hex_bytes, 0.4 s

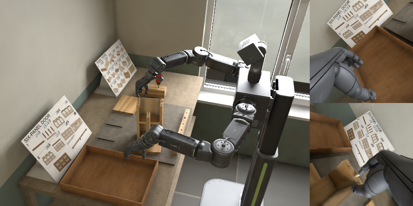R -60 1006 1468, -1 100 0, -95 -1 -32, 14, tips 13 21 104, 13 58 105, 5 37 62, -9 34 55, -18 34 49. L -74 1084 1064, 1 100 0, 96 -1 -28, 61, tips 12 -2 105, 18 -76 105, 3 -76 105, -11 -77 102, -23 -78 91. Base. Camera 2134, 1 58 81, 100 -2 0

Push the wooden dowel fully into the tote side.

8057F8886800800800D4E8008008008008008008008008008008008008008008008008008008008008003C6800800800800800800800800800800800800800800800800800800
